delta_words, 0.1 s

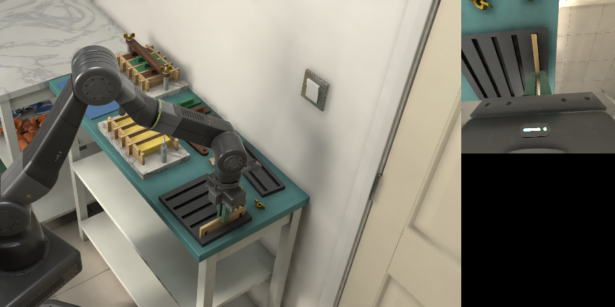R 67 1183 1078, 0 100 0, 62 0 -78, 7. Base. Camera 1234, 5 66 75, 100 -7 0

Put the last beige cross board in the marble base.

R left 4 up 21 away 6 close 7 B500500500
